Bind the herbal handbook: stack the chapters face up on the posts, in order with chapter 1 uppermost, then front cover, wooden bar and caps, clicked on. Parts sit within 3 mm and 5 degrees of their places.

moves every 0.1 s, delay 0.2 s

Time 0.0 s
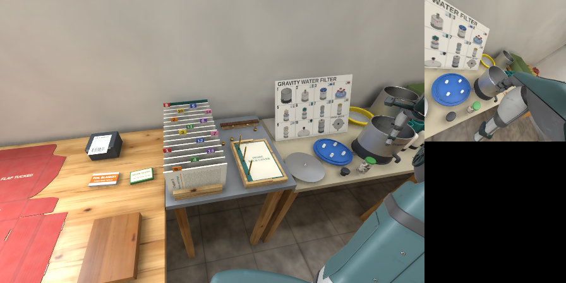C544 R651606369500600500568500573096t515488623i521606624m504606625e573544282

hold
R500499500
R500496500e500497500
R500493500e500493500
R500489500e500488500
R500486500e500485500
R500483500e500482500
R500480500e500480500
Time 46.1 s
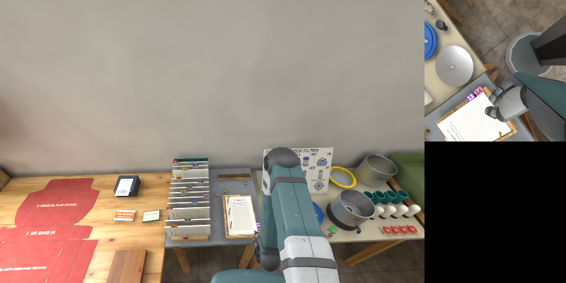C544 R551732332486541590523590462013t515533624i522561625m504561625e550608338

R487476526506476483500
R483484529502474482500
R481487531501473482500
R479487529500473482500
R479485528500473481500
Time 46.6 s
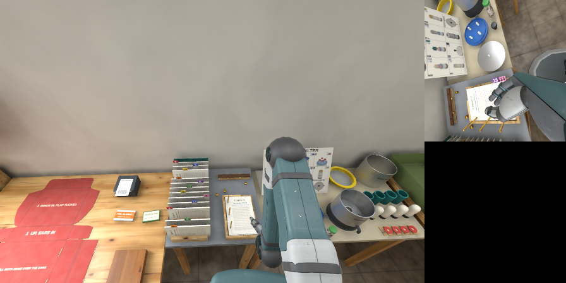C544 R544715343458535584557582494013t515533624i522561625m504561625e546592334

R479484526500473481500
R479482525501473481500
R478481523501473482500
R477480522501473482500
R477479520501473481500
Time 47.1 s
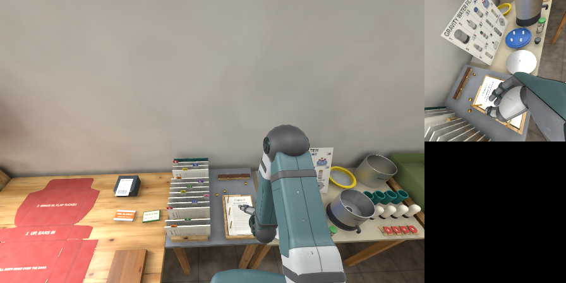C544 R534708355439550562575562524013t515533624i522561625m504561625e542579329

R478478518502473481500
R477479516502473482500
R475485513502473482500
R473493510503472482500
R471504507503472483500
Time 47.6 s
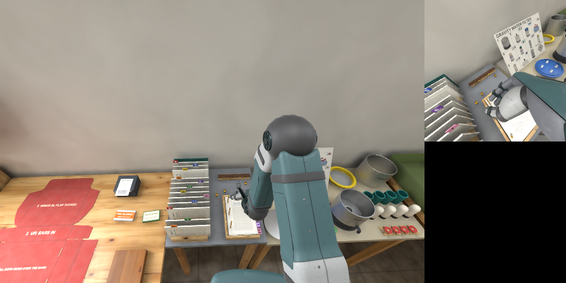C544 R522698364436570532571536561013t515533624i522561625m504561625e537565319

R469512505504472483500
R468516503504472484500
R468517502505472484500
R469516502505472484500
R470516501505473485500
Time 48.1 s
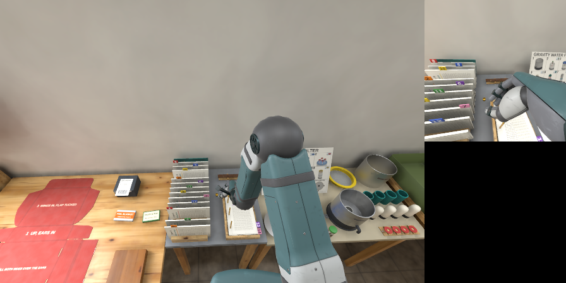C544 R509701367451587508540514591013t515533624i522561625m504561625e530567319

R474514500505476487500
R479511499504481490500
R488506499502489494500
R495503499501496498500
hold
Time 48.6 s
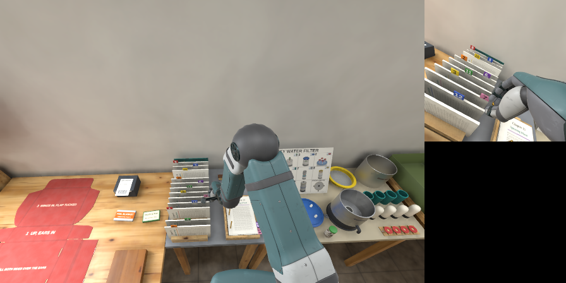C544 R496709367473596499499501600013t515533624i522561625m504561625e521573321

hold
R500513499
R500525499
R500526500
R500518500
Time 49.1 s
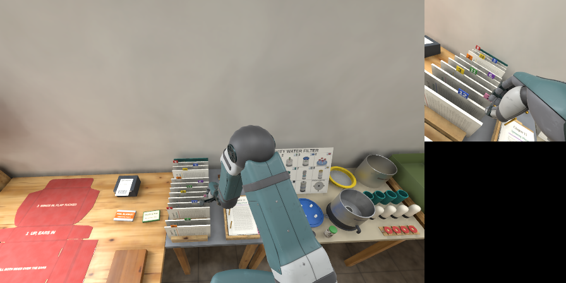C544 R495712367474597499496500600013t515533624i522561625m504561625e520575322

R500509500
Ri500504501
hold
Rt500505500i500498501m500495500
Ri500497501
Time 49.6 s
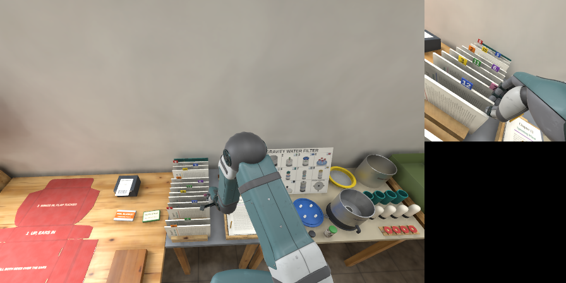C544 R495720366474597499496499600011t515533624i521558625m504561625e518583326

Rt500505500i500495500m500495500
Rt500505500i500494500m500495500
R502499499t499500500i500498500m500495500
R510499500500500498500t500502499i499497499m500500499
R519499501500500496500t500506498i499494497m500500499
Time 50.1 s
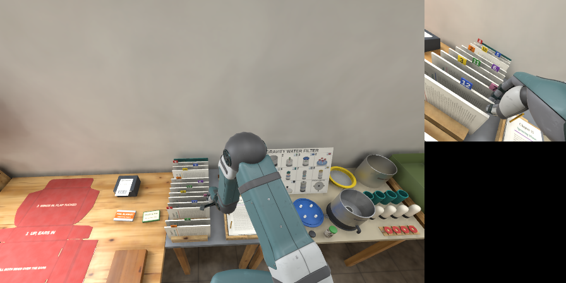C544 R495720366474597499496500600002t516537625i522555626m504555625e518583325

R524499501500500496500t501513496i499495497m500500499
R523499501500500496500t501511497i500499500
R515500501500500497500t500503499
Rt500498500i500501500m500502500
Rt500495500i500502500m500504500
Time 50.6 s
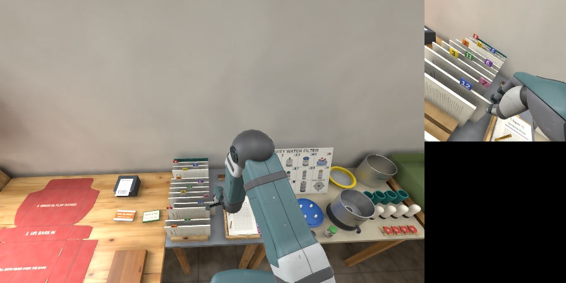C544 R503720367479598499496500600001t515537625i521552626m504553624e523582326

Rt500494500i500505501m500506501
Rt500495500i500514501m500505501
Rt500498499i500513499
Rt500502499i500508499m500502500
Ri500500499
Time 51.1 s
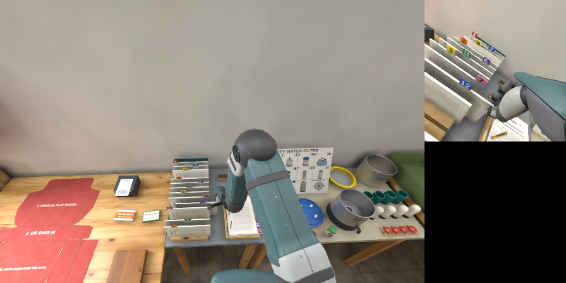C544 R505720367480598499496500600011t515531625i521556627m504558625e524581327

R495505499500500501500
R486513497500500503500
R484516497500500503500t500504500i500494499m500496500
R490510498i500494499
R497502499t500504500i500495500m500495500
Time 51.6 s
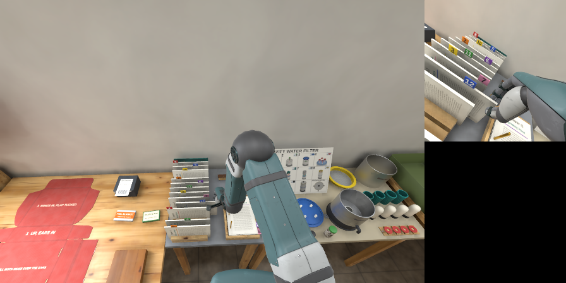C544 R502722367479598499496500600013t515532624i521561626m504560625e522584327

Rt500504500i500496500m500495500
Ri500496500m500495500
Rt500504500i500499500m500501500
Rt500502499i500498499m500499499
Rt501506497i500496498m500498498
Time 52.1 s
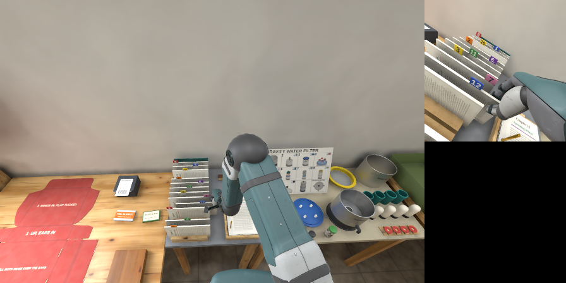C544 R500724366477597499495500600002t515537624i521555626m504555626e520586328

Rt501509497i500493497m501495498
hold
R500494500
R500483500
R500468500
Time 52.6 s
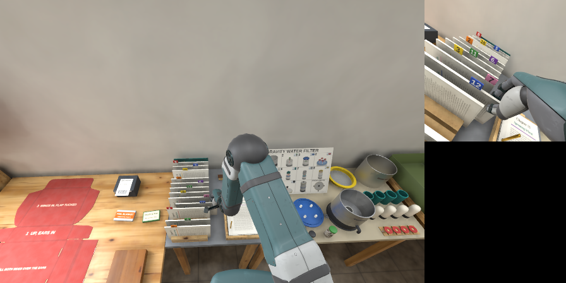C544 R500724366477597499495500600001t515538624i521554625m505554625e520586328

R500455500
R500444500
R499438500
R501436500
R505437500500500499500
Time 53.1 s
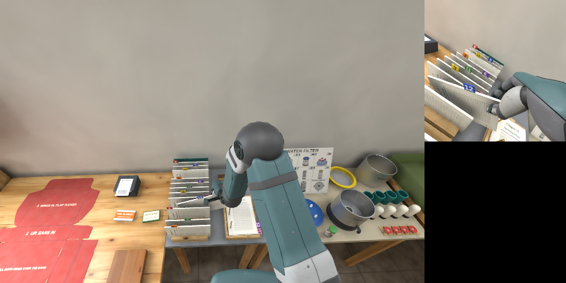C544 R500704366477597499495500600001t515538624i521554625m505554625e523571320

R514442500500500498500
R525449501500501496500
R531460502500504497500
R530474503500508501500
R524487504501513506500
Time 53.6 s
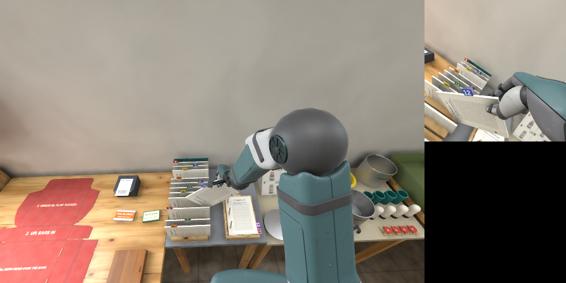C544 R507675366481598500497499600001t515538624i521554625m505554625e533548299

R517497505502517511500
R512502505503520515500t501510496i499495498m500498499
R511503505503521517500
R511503504503521517500
R512502503503520518500
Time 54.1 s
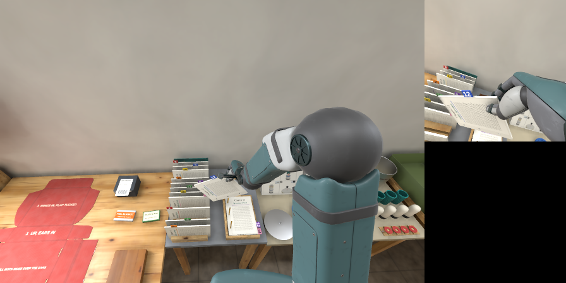C544 R516670369466594510524499597001t515538624i521554625m505554625e538545294

R512500503504520518500
R512500502504520518500
R513499502504519518500
R514498501504519519500t502508498i500494498
R515498501504519519500
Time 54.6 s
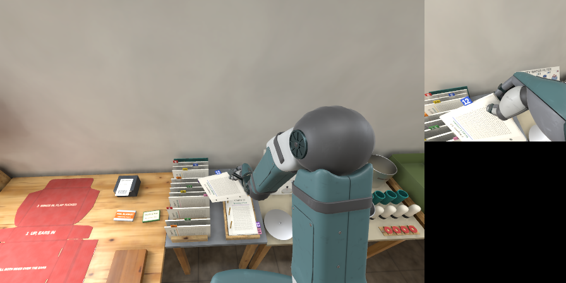C544 R521670371445578531556507583001t515539623i521554625m505554625e540547298

R515497500504518520500
R515498499504518520500
R515501497504517520500
R514507496502517521500
R513512496501517521500
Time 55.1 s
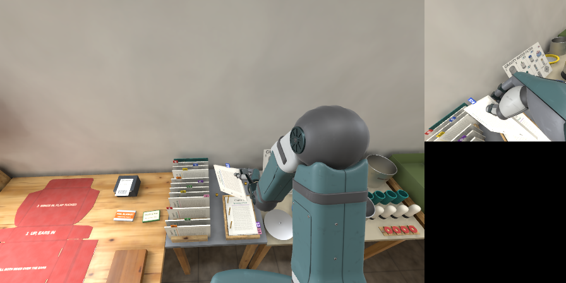C544 R528668372436554555574525562001t516538624i521554625m505554625e542549302

R512515495500516521500
R512517494500516522500
R513517492500516522500
R513517491500516522500
R513517490500516522500
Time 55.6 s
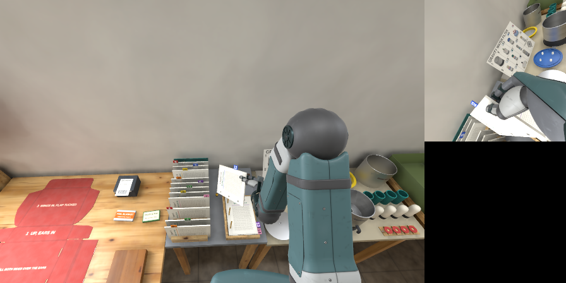C544 R534674370439529574575553541001t516538624i521554625m505554625e544557312

R513517489501516522500t502510496
R513518487501516522500
R513518486501516522500
R512521485501516522500
R512528483502515522500
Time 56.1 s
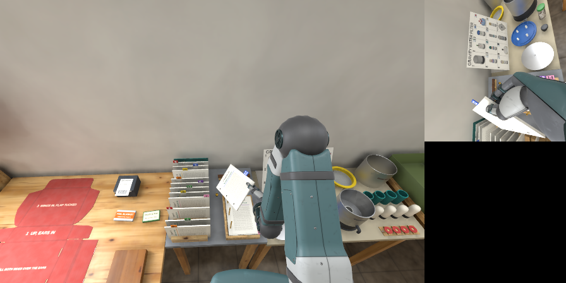C544 R541682365455508589558579522001t515537624i521553625m505554625e545568322

R510535480502515522500
R510540476503515523500
R508541472503513521500
R507539470504511519500i500497499
R505534473504508514500
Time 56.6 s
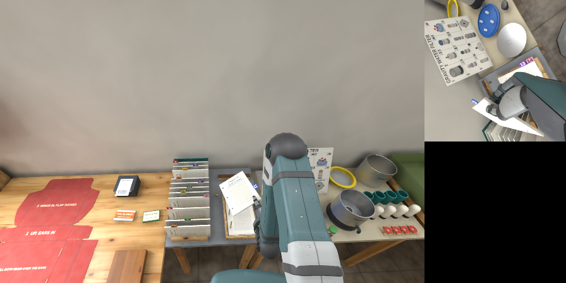C544 R548698355480491598528595514002t515537624i521553625m505555625e547591334

R503528478504505509500
R502518486503502504500
R501508494
R500502499
hold
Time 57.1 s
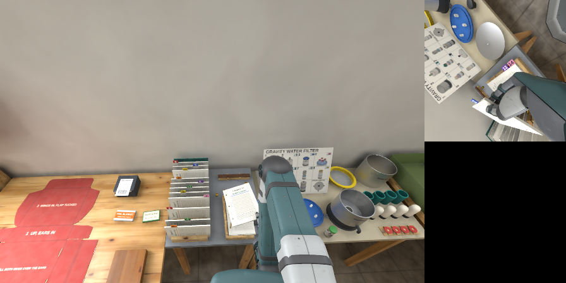C544 R550712344493483598512598517002t515537624i521553625m505555625e548619339

hold
R505502506499502500500
R510505510498503501500
R508504509498503501500
hold
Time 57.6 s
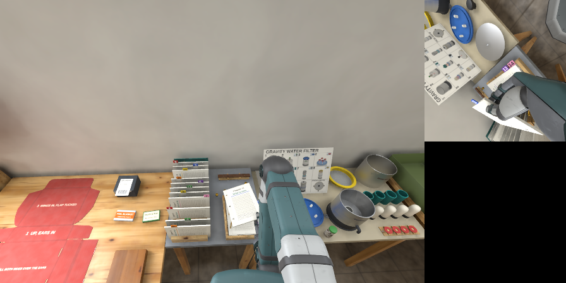C544 R552713346494484599513598516002t515537624i521553625m505555625e549619339

hold
R500500500
R501501500500500500500
R500505499
R499509498
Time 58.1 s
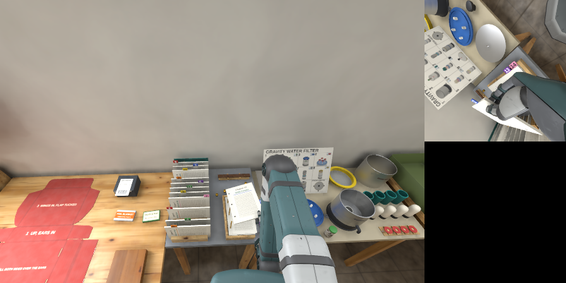C544 R553714348496486599512598514002t515537624i521553625m505555625e550618339

R498509497
R498506496500499500500t503511497i499497499
R497504496
R496504496500498500500
R494503496
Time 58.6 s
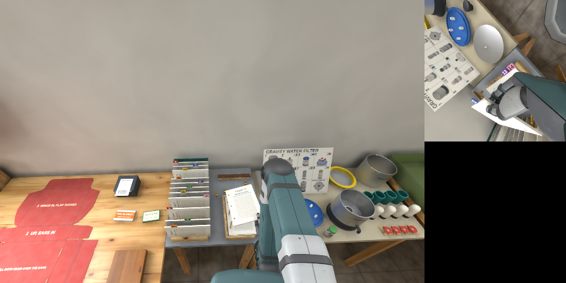C544 R553717346495486599512598514002t515537624i521553625m505555625e550621339

R493501495500498500500
R493500494501498500500
R494501494501498500500
R496506496503498500500
R499511498504499499500
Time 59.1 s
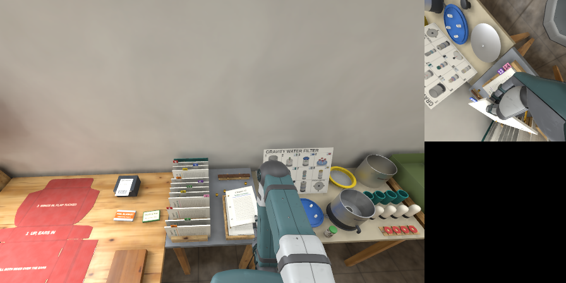C544 R550718344492486599512598515002t515538624i521554625m505556626e548624339

R501514499505500499500
R502514499505500499500
R502514499506500499500
R502513499505500499500
R501509499503500500500
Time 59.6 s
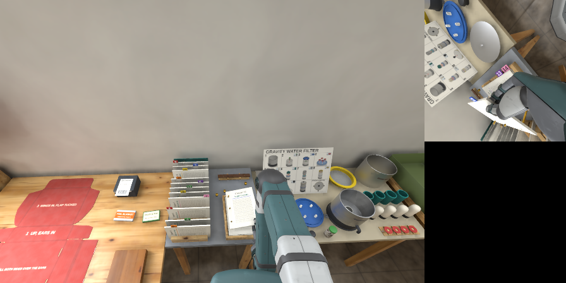C544 R550724343491479597514597522002t515538624i521554625m505556626e547634338

hold
R500500500
hold
R500500500
R500506500
R500512500
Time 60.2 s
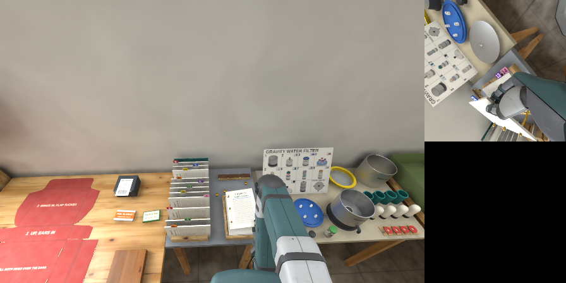C544 R550727343492475597514596526002t516538624i521554625m505555626e548640336

R500515500
R500515500
R500515499
R500515499499500500500t502508498i500497499
R500511496492500500500t501503499i500499499m500499499
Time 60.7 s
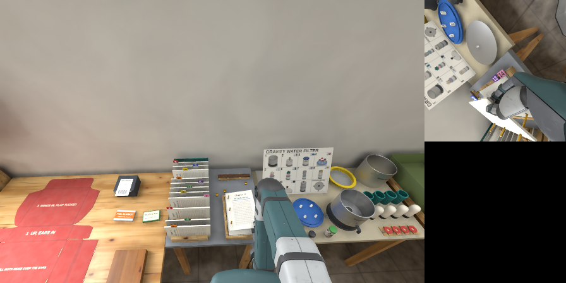C544 R550732343492475596514596526002t516538624i521554625m505555626e548645335

R500506492485500500500t500499500i500501500m500501500
R500506490481500500500t500497500i500503500m500504500
R500507490480500500500t500497500i500502500m500504500
R500508492479500501500
R500507494480500501500
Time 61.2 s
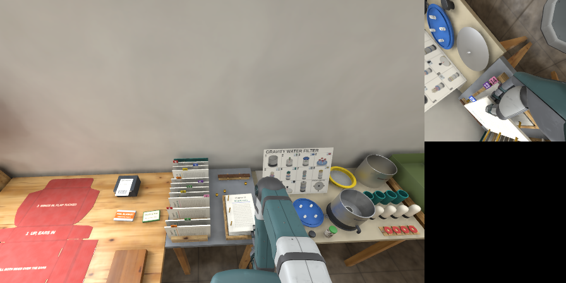C544 R550738340492492599514599509005t516536624i521557625m505556625e548641336

R501505496484500500500
R501502495489500500500t500499500i500502500m500502500
R501500485i500502500
R501500476498501500500i500502499
R501501480
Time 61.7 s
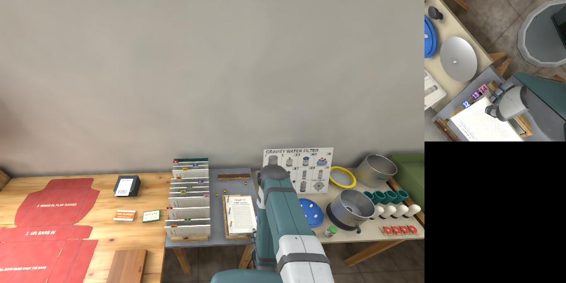C544 R551742337492521597514597480010t516534624i521559626m505560625e548628338

Ri500501500
Rt499499500
hold
R500497501
R500484503500497497500
